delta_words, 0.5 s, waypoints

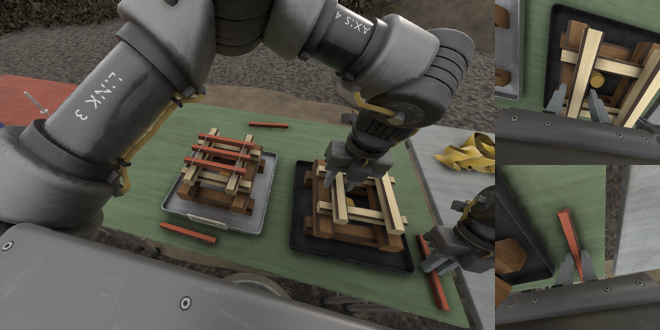R 441 504 81, -6 97 -25, 98 0 -22, 15. L 222 394 245, 1 100 0, 98 -1 -21, 40. Base. Camera 521, 0 79 61, 100 0 0

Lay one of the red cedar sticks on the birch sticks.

R left 30 up 118 away 18 ccw 16 close 8 L left 31 up 63 away 52 tipaway 6 cw 18 tipright 2
